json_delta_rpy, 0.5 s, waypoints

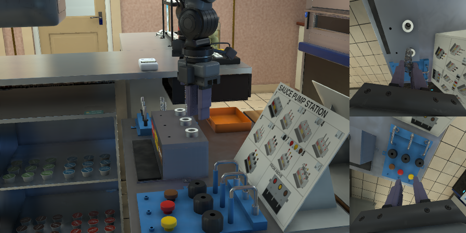R 415 -384 273, 0 0 -100, 49 -87 0, 29. L 450 -78 278, -6 -16 -99, 95 -32 -1, 20. Base. Camera 217 -1286 561, 15 94 -31, 99 -16 -2

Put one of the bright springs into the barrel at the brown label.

{"right": {"position": {"x": 0.2, "y": 0.6, "z": -0.1}, "rotation": {"roll": 0.0, "pitch": -0.2, "yaw": 0.0}}, "left": {"position": {"x": 1.8, "y": -38.8, "z": -36.0}, "rotation": {"roll": -0.5, "pitch": -0.1, "yaw": 3.0}, "grip": 0.16}, "base": {"forward": 0.1, "left": 0.0, "turn_left": 0.0}}
